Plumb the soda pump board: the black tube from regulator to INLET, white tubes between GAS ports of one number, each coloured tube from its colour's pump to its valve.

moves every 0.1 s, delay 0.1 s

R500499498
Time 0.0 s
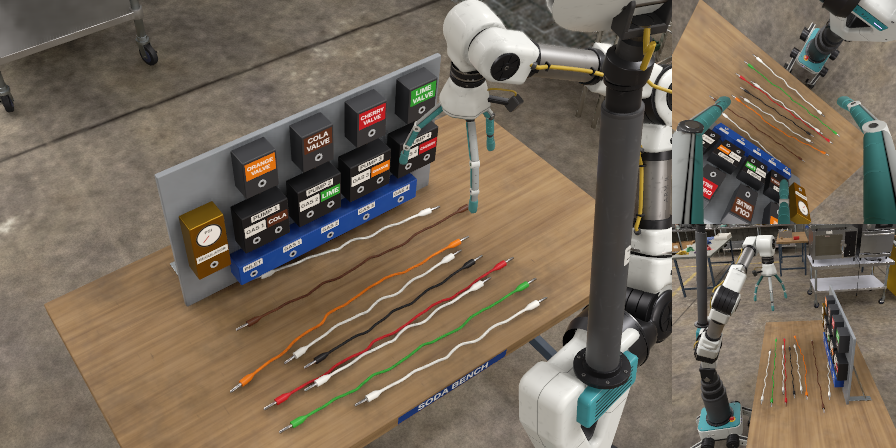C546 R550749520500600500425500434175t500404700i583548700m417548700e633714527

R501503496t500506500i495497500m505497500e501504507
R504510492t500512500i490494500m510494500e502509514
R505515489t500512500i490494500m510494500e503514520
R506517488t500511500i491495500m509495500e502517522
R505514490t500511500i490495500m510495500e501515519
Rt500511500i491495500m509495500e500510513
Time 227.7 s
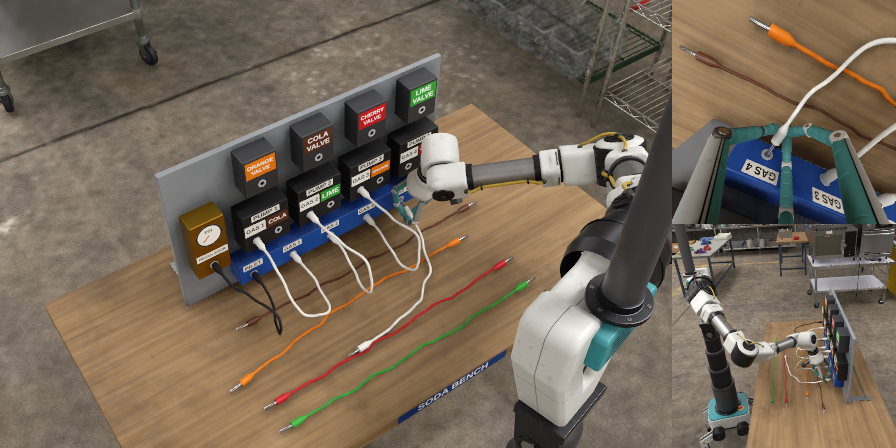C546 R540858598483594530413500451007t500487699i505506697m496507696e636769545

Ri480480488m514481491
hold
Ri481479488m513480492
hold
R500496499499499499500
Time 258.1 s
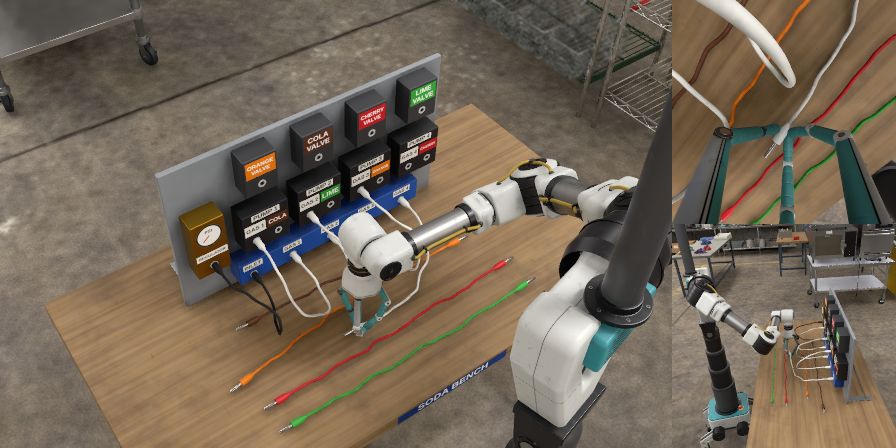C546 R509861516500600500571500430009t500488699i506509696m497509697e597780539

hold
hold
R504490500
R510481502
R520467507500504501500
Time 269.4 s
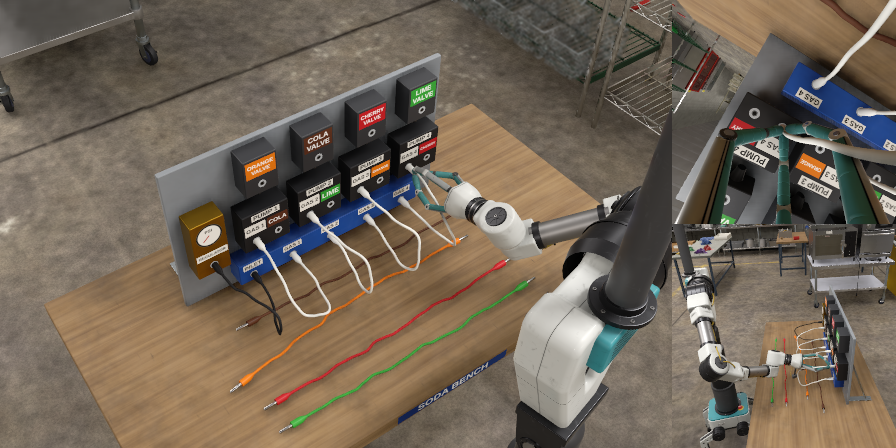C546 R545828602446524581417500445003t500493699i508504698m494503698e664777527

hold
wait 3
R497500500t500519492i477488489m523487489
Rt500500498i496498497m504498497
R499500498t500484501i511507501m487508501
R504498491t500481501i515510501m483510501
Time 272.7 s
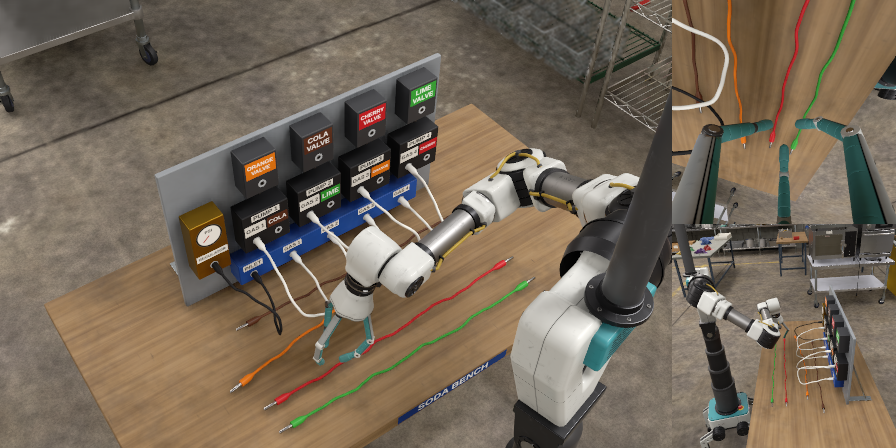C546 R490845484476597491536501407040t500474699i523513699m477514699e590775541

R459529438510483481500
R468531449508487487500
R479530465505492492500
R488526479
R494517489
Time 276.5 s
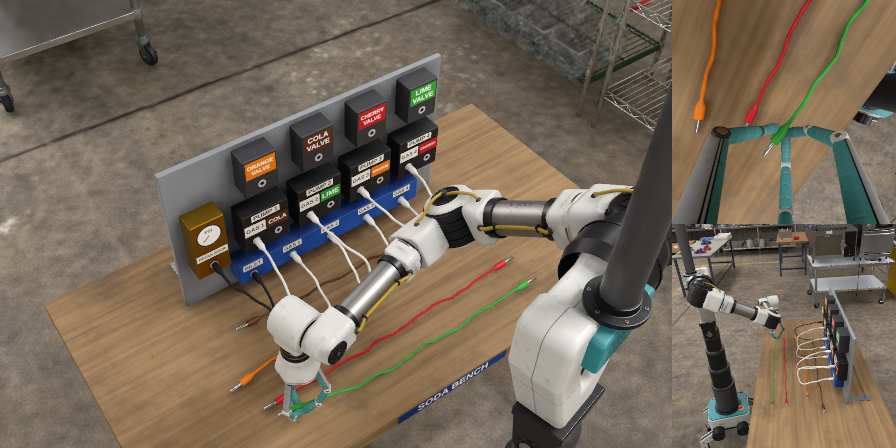C546 R477858466499600500554500416007t500485699i504506697m495506696e553775516

R516435547499522502500
R518436552498526503500t500525490i485478490m512482493
R520439557498530504500
R521443560499533505500t500526490i486478490m510483493
R523449564499536505500
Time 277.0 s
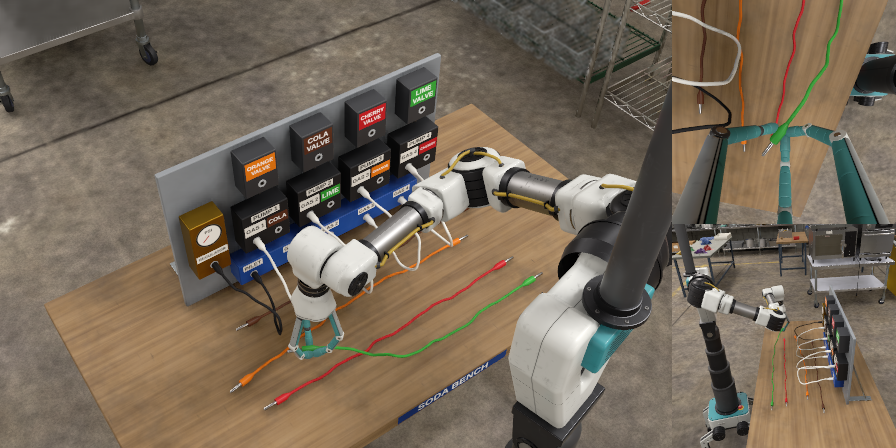C546 R484834485494600499525500403007t500484699i505505697m495505696e564766533

R524455567500537505500
R525464571500538505500i488478490m509483494
R526473574501538505500
R526485577502538505500i488477490m507482494
R525496578502537505500
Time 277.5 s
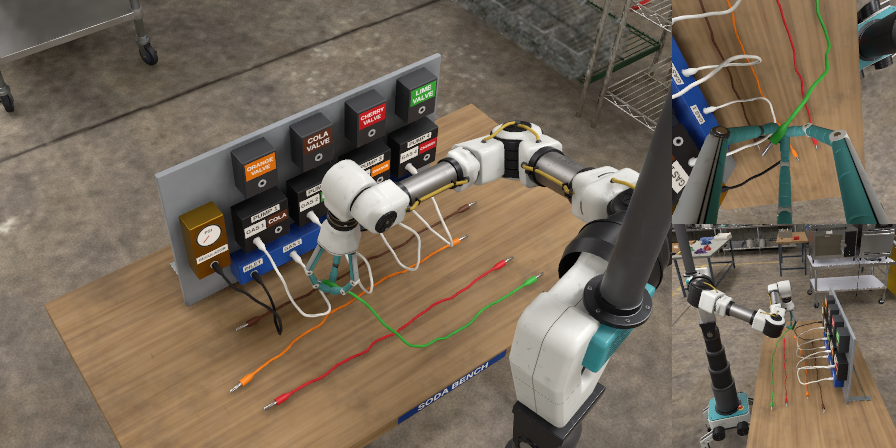C546 R494819513487599503475500403007t500484699i505505697m495505696e584761546

R522507578503535504500t500527489i489477490m506483494
R519516578503533504500
R514523575503529503500i490477491m506483495
R509528571503525503500
R502527563503520502500m505482495
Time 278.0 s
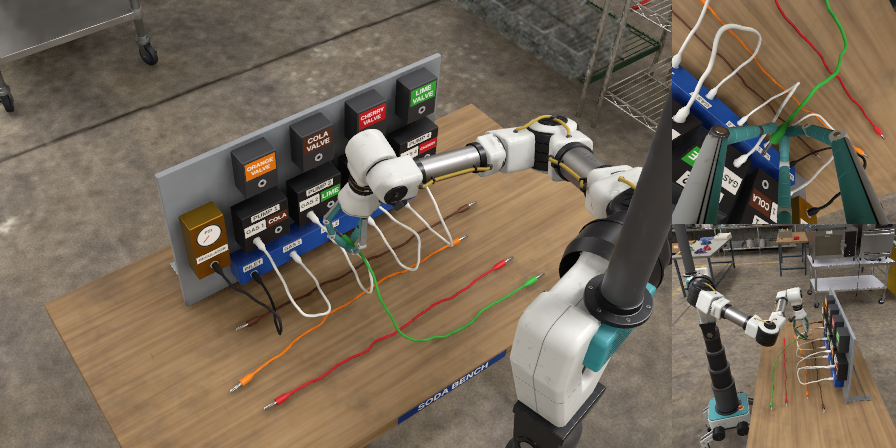C546 R502823544485598512435500424007t500483699i505504697m495504696e602761550

R496524553503515502500
R492518539
R491512528
R493507516
hold
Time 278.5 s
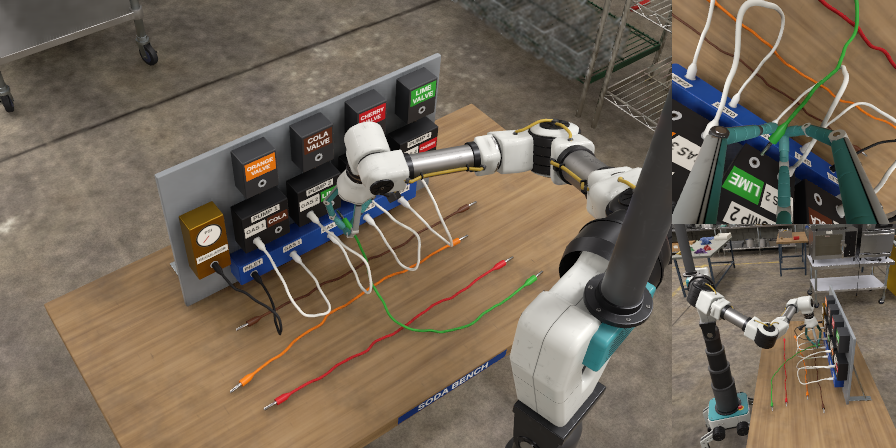C546 R501832563486598517423500436007t500483699i505504697m494503696e603764549

hold
hold
hold
R498497501498498498500e495494502
R496495503496497497500t500529489i491479492m504482495
R494494505496497497500
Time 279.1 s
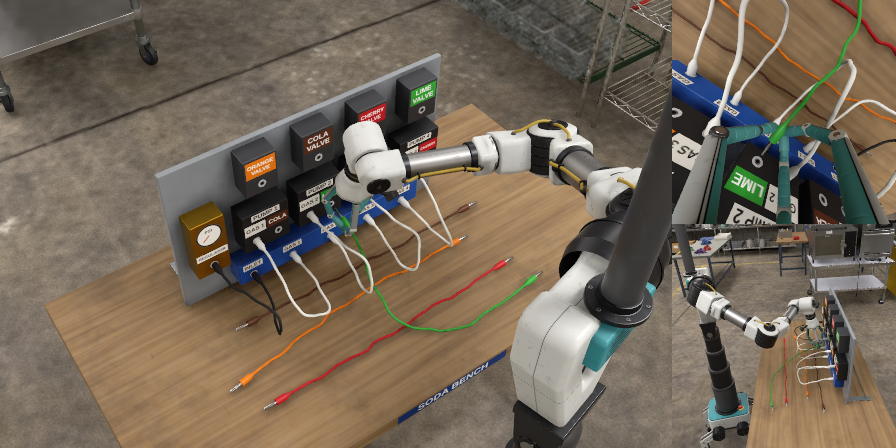C546 R500832565486598517423500436007t500483699i505504697m495503696e602764549

R495496506
R495497506
R496498505
R496498504
R496497503501500500500
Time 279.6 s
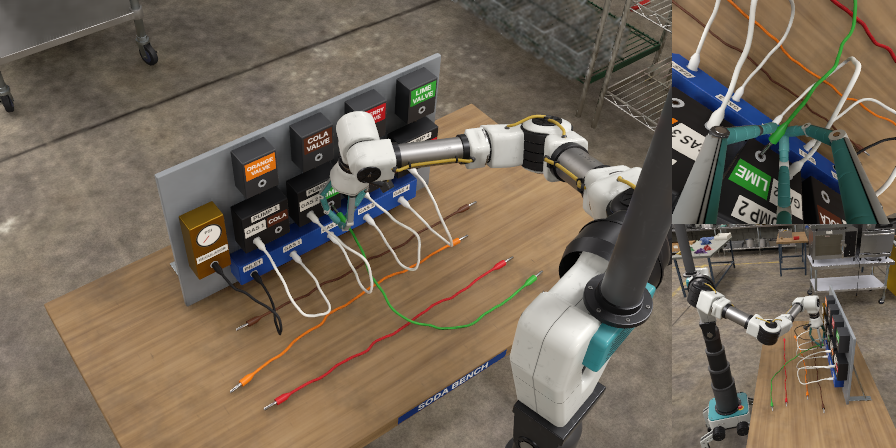C546 R499831567488598513425500434007t500483699i505504697m494503696e599761550

R498495501502500501500
R499493500503500502500
R500491499504500503500
R500490499504500504500
hold
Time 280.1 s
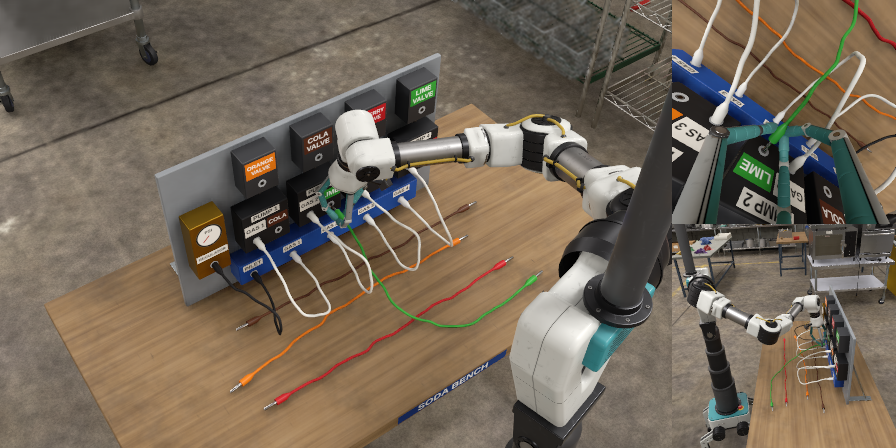C546 R498830569487598515425500434007t500483699i504504697m494503697e599761550

R500494500502500502500t500527490i495482494m502485496
Rt500518494i484496493m516492492
Rt500520493i481496492m519491491
R499494499t500522492i479493490m522488489
Rt500522492i478490489m521485489
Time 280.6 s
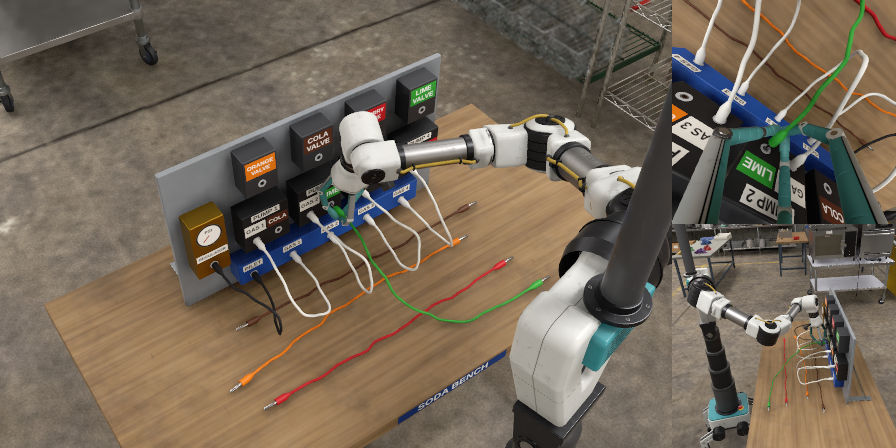C546 R498829569484597518425500434001t500490697i504499696m496505696e601761550

hold
R498495498t500518493i481492491m516486491
R499497498t500506497i495500497m502493497
R500498498t500493501i510508503m487502503
Rt500489502i515512504m482505504
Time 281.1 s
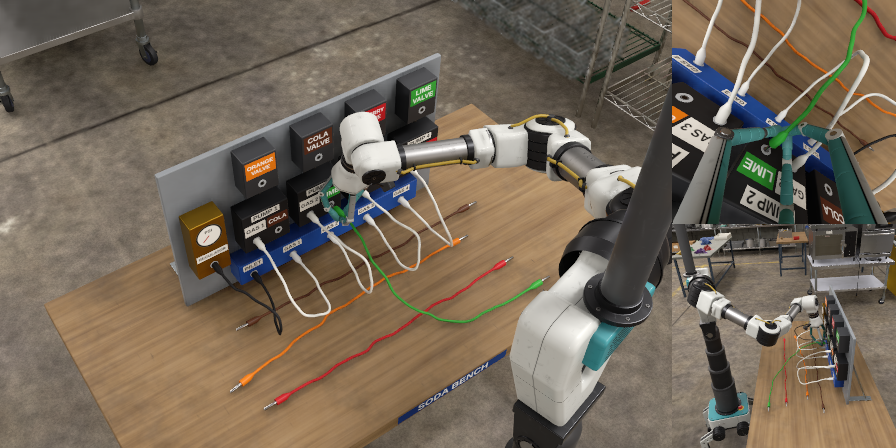C546 R498830569484597518425500434000t500491697i503498696m500506696e601761550

R501498498502500502500t500489502i516512504
R502500497505501504500i508505502m492503502
R503501496510502508500t500499500i501501500
R504502493515503513500t500501500m499500500
R506502492520503517500
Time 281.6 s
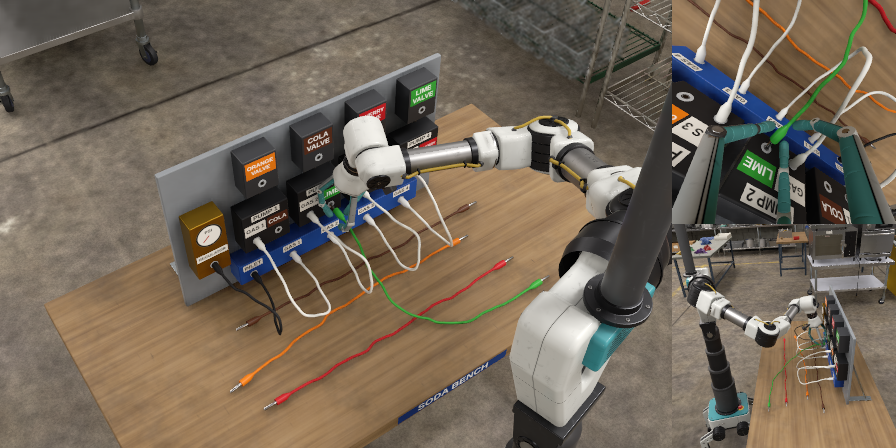C546 R498829569481595523425500434030t500478699i519511700m482510700e603763550

R507503490523504521500
R507502490526504523500
R507503489527504523500
R507503490527503523500
R507504489528503522500e523531481
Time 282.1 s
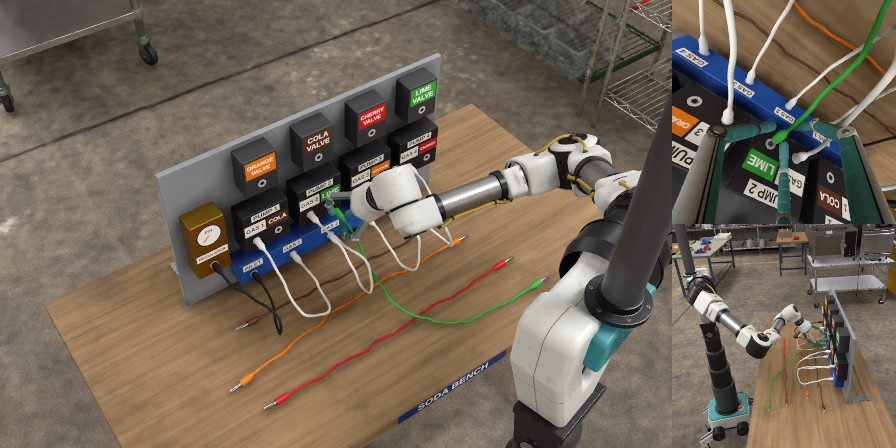C546 R499830569461576551421501439029t500479699i518510699m482510700e617772546

R507504490528503522500e518530480
R506504490527503521500e511529479
R504504491524503519500e506526480
R503504492521502516500
R502503494516502511500
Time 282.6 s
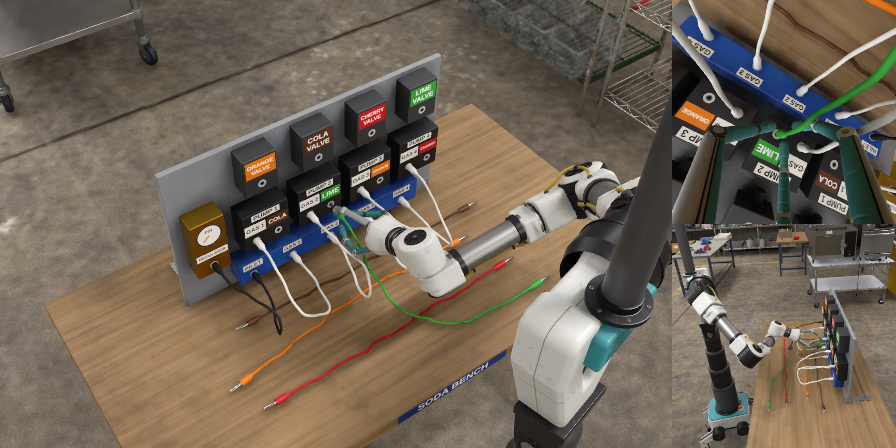C546 R501830567448541575418500443029t500479699i517510699m482510700e622784538

R501502495510501507500
hold
hold
hold
Ri501499500
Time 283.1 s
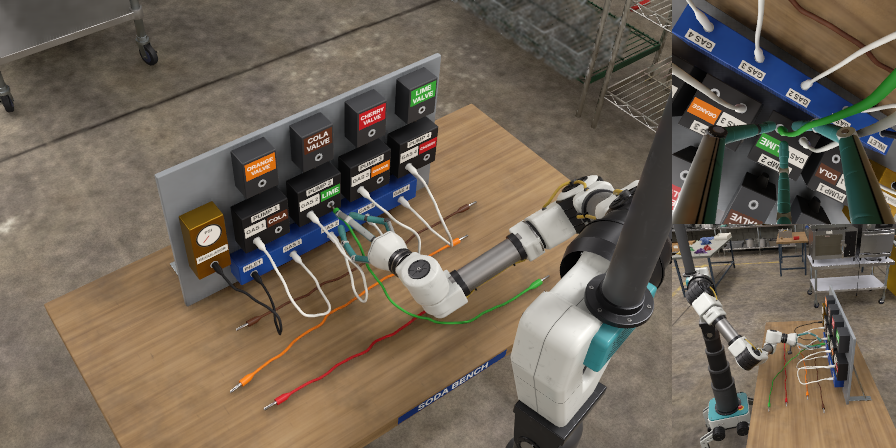C546 R501829566446524581417500445028t500479699i517510699m482510700e622788535

hold
Rt500505500i496497500m505497500
R499498498i496498500
Rt500505500i496498500m505497500
R498497498t500505500i496498500m505497500
Ri496498500m505497500
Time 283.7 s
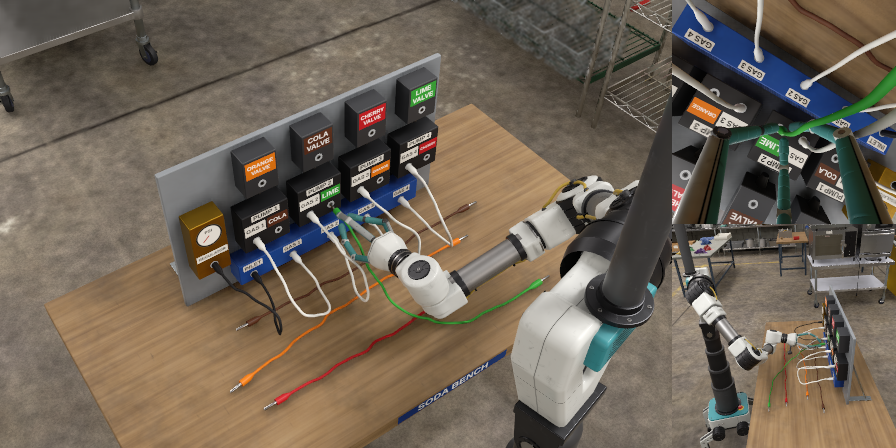C546 R501829566446524581417500445017t500485699i513507699m487507700e622789535

Rt500505500i496498500m505497500
Rt500505500i496498500m505497500
Rt500505500i496498500m505497500
Rt500501499i498499499m503499499
Rt500508497i490494496m511494495
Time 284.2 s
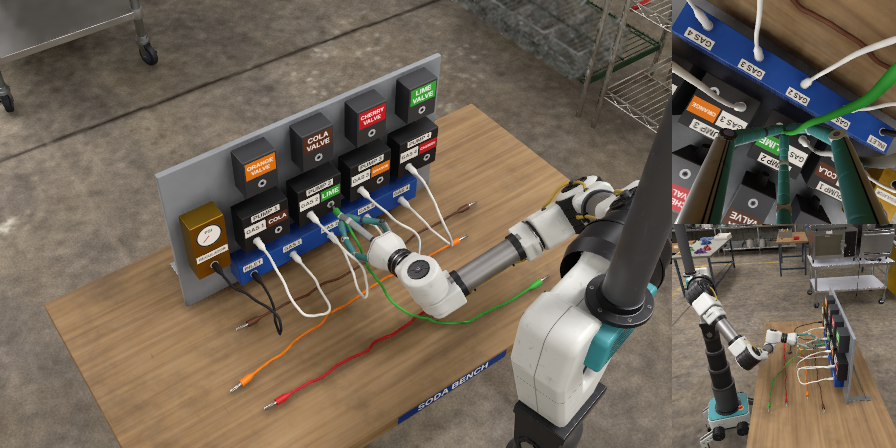C546 R501829566446524581417500445006t500491700i509505700m493504700e621789535

Rt500509497i489494496
Rt500510497i488493495m512493495
Rt500508497i490494496m510494496
Rt500509497i489494496m511493496
Rt500508497i490494496m510494496
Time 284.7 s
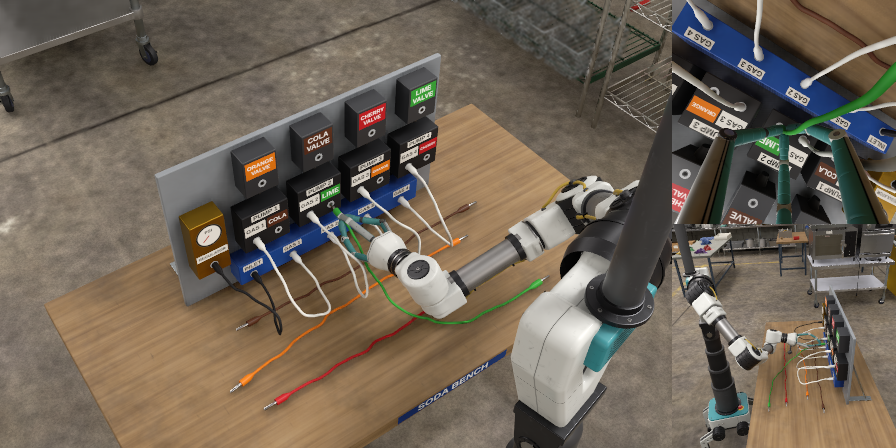C546 R500829566446524581417500445004t500492699i509505699m494504700e621789535

hold
hold
R500500499
hold
hold
hold
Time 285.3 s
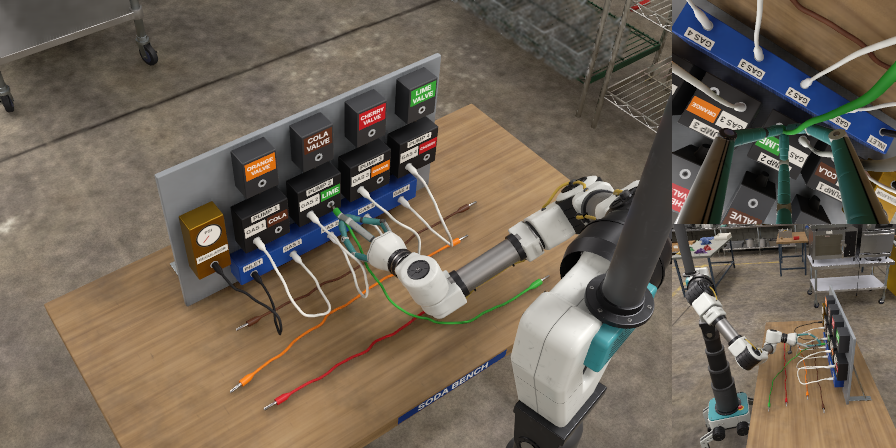C546 R501829566446524581417500445004t500492699i509505699m494504700e621789535

R500497500
R500495501
R500495502
R498496504
R495498507t500509497i489494496m511493495
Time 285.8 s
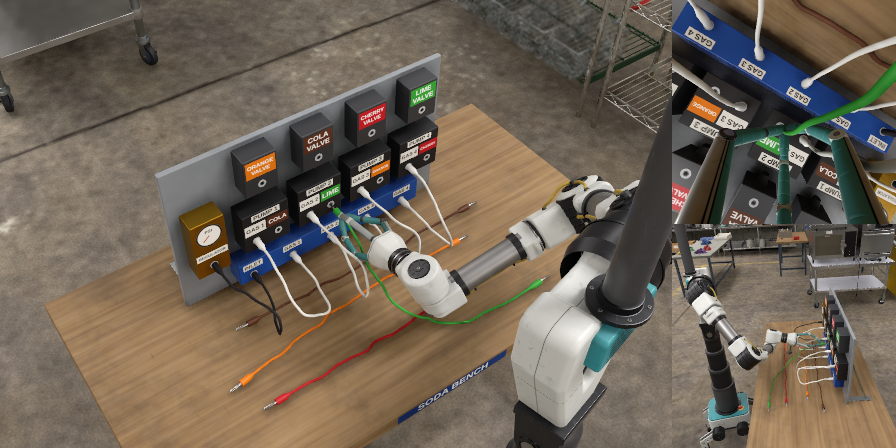C546 R501829566446524581417500445004t500492699i509505699m494504700e622788535

R492498511t500510497i487493495m512493495
R489498515t500511496i486492494m514492494
R487498519t500512496i485491494m515491494
R486499519
R486499521t500508498i490495497m509495497
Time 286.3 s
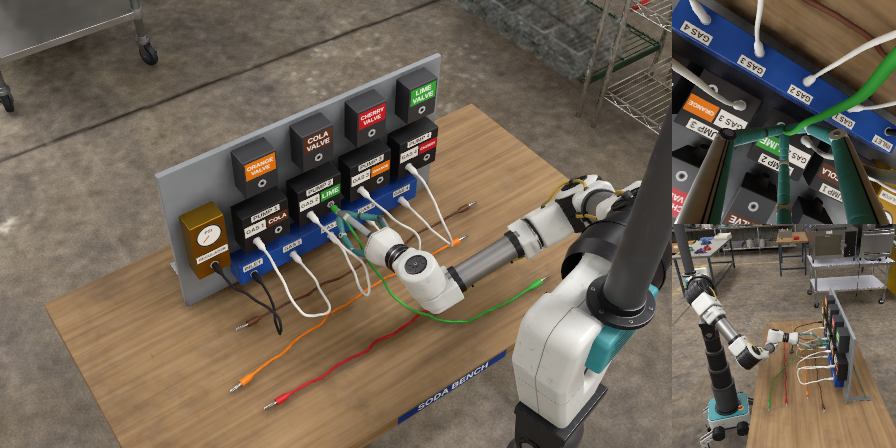C546 R499828568446524581417500444004t500492699i509504699m495503699e621788535

R486500520
R491500513t500509497i488494496m511494496
R496501507i489494497m509494497
R499501503t500510497i488492495m510493496
R501501500t500511497i487491495m512492496e502497503
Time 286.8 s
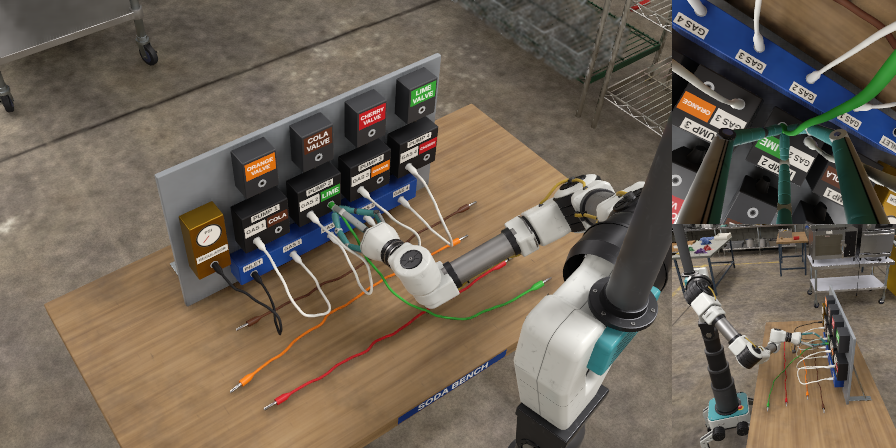C546 R497828572446524581417500445004t500491699i509506699m496503698e619788536

R502501498t500512496i485490494m513491495
Rt500513496i484489494m515491494
R501501498t500514495i483488492m516490492
Rt500515495i482487492m518489492
Rt500509497i489491495m511493496
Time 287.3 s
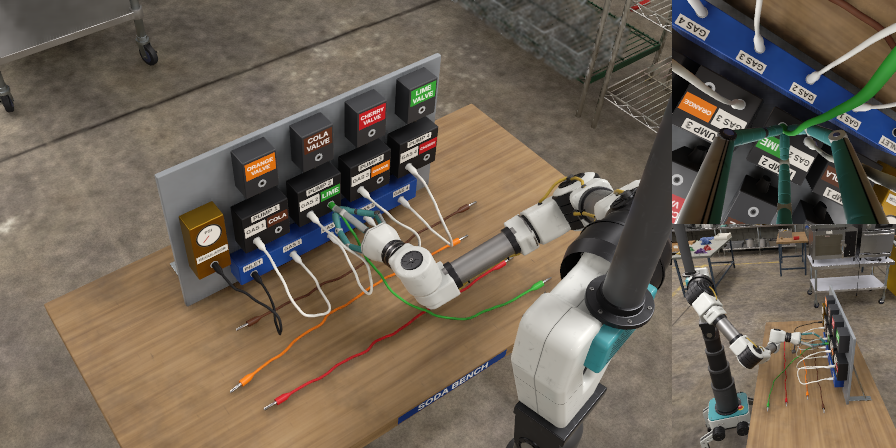C546 R498828571446524581417500445004t500492699i508507700m495504699e620787536

Rt500508498i491493496m508494497
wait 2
Re496489509
Re489478517
Re483469522
Re480464523
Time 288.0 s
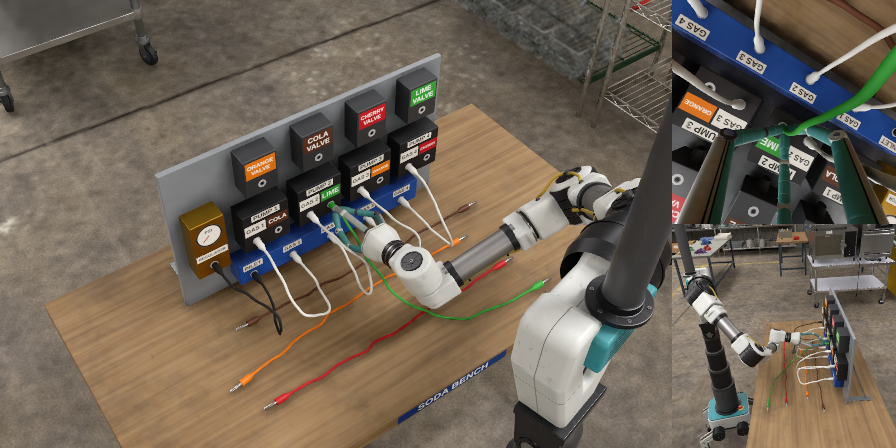C546 R498828571446523581417500445004t500491700i508507700m495504699e618785538

R500501499e478463522
Re476462521
Re474461519
Re472460517
Re470460514
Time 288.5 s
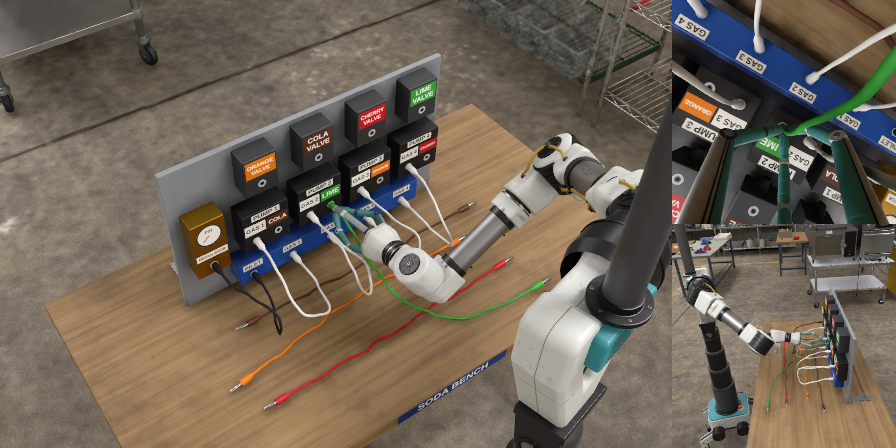C546 R498828571446523581417500444004t500491700i508507700m495503699e609771546

Re468459512
Re467460509
Re465460506
Re463460503
Re463462500
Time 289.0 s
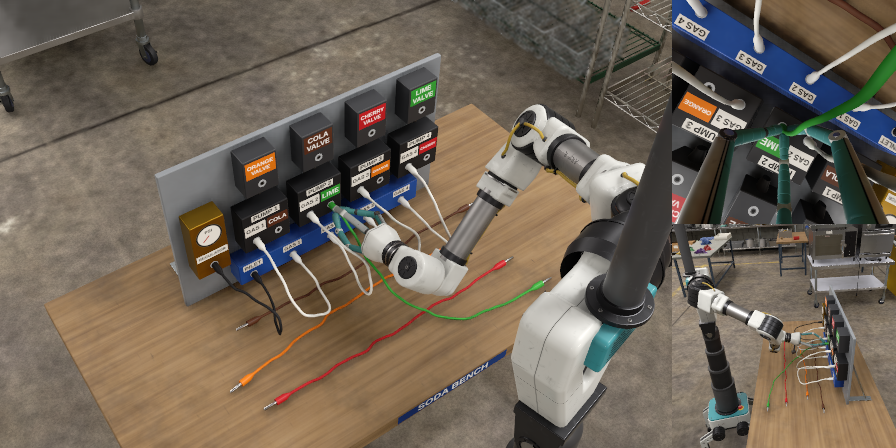C546 R498828571446523581417500444004t500491700i508507700m495503699e597756551

hold
hold
hold
hold
hold
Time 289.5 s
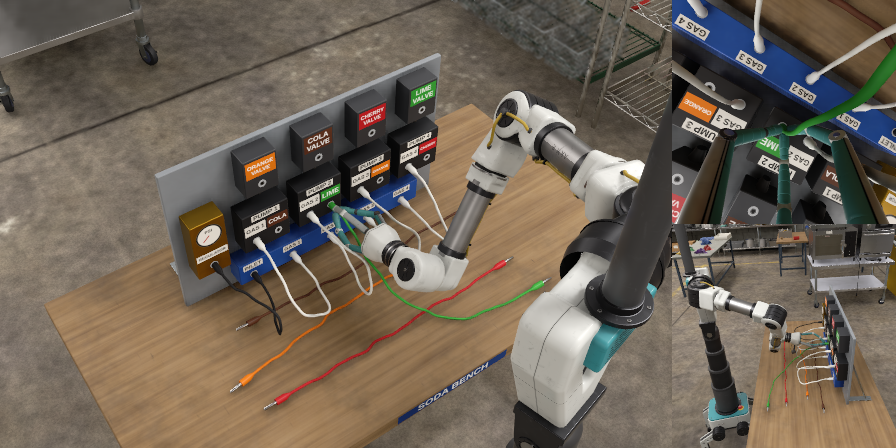C546 R498828571446523581417500445004t500491700i508507700m495503699e587747551

R500501500t500508497
Rt500504498i495495497m504497497e505503501
Rt500493499i505501498m493503499e509505502
R501500498t500485500i513506500m484509500e512508502
R506497492t500484501i515507501m483510501e518511503
R512493483e522516502
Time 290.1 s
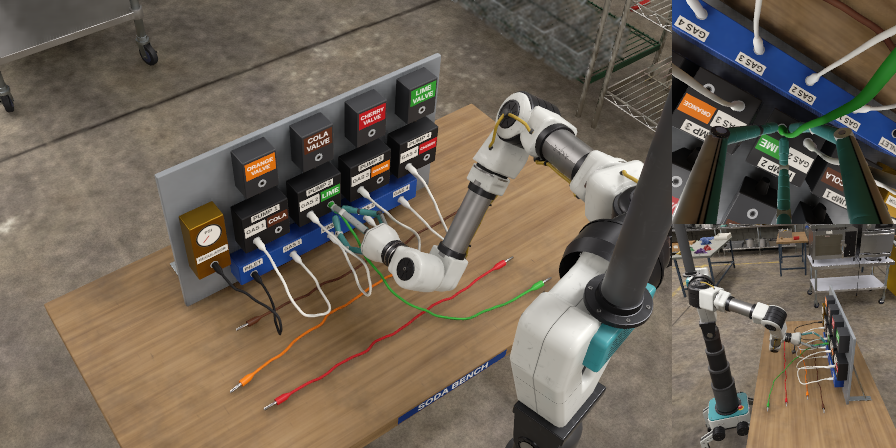C546 R498828571446524581417500445026t500479699i516510699m484509699e588748551

R521488471t500497500i504502500m496502500e531522502
R530482464499501499500i501500500e542528501
R541473460494506496500e553531500
R551465463487512492500e554525500
R558460474481518490500e548510502
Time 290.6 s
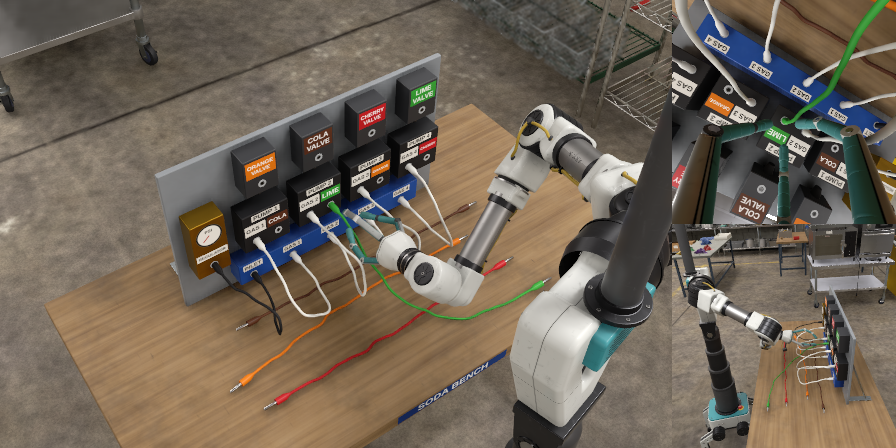C546 R508823559449529581415500447040t500474700i523513700m477513699e601757552

R561460487477522488500
R560465500474524488500
R558472509473525489500e537470510
R555480518472525492500e542465509
R552488526472526494500e547463507
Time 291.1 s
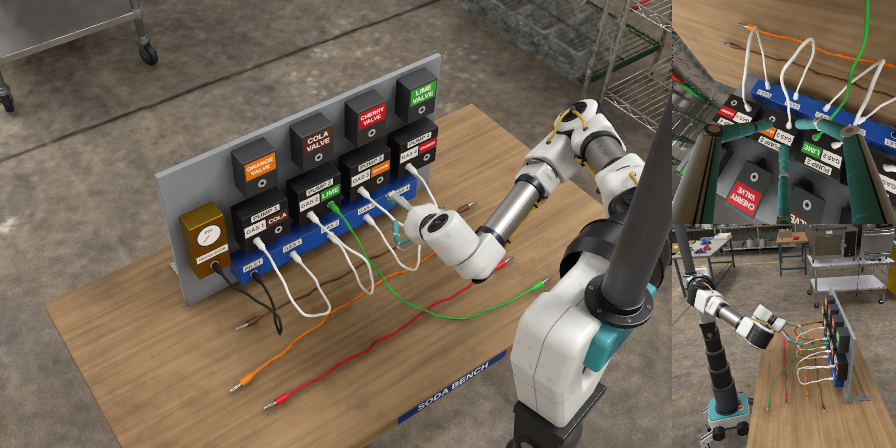C546 R533812556480561577403499475040t500474700i523513700m477513699e618756553

R549496533471527496500
R545503538471528498500
R541510543472529500500
R537516547473529502500
R533523551475530504500
